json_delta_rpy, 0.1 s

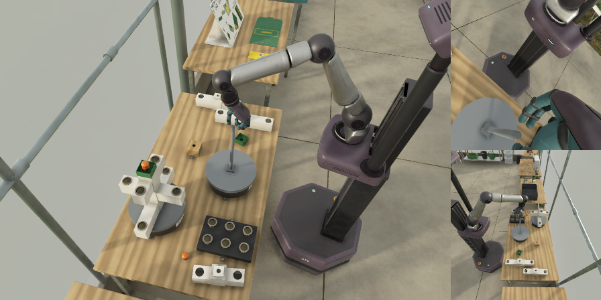R 503 212 409, 27 8 -96, -92 -28 -28, 29, tips 15 25 124, 24 69 125, 6 69 125, -10 40 66, -22 39 60. Base. Camera 183 1060 1359, 24 -58 -78, -91 -41 2

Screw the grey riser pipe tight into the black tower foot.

{"arm": {"position": {"x": -0.1, "y": -0.3, "z": -8.8}, "grip": 0.27, "thumb": {"thumb_x": 0.0, "thumb_y": 2.0, "thumb_z": -0.4}, "index": {"index_x": 0.0, "index_y": -2.4, "index_z": 0.0}, "middle": {"middle_x": 0.0, "middle_y": -2.5, "middle_z": -0.5}, "little": {"little_x": 0.8, "little_y": 0.0, "little_z": -1.1}}}
